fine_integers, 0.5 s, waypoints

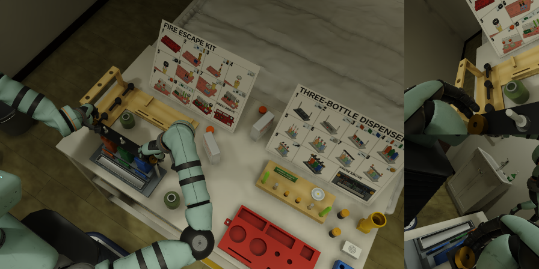R 506 -134 183, 0 1 -100, -40 92 1, 32, tips 13 17 104, 20 62 106, 5 62 105. L 506 123 183, 0 -1 -100, -84 -54 0, 32, tips 13 -17 104, 20 -61 105, 6 -62 105. Base. Camera 237 -497 1192, 38 25 -89, 54 -84 0
50575,-13367,18317,-6443,30736,87,3184,1272,1737,10423,1988,6157,10551,549,6206,10495,50617,12261,18292,27522,-14959,107,3195,1304,-1710,10407,1998,-6148,10545,574,-6182,10510,0,0,0

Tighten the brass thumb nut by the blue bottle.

50583,-13250,18366,-8721,30235,-74,3209,1288,1743,10424,1986,6121,10546,550,6210,10491,50623,12344,18377,28669,-12931,42,3184,1292,-1724,10407,1996,-6141,10548,573,-6168,10505,1,-1,0
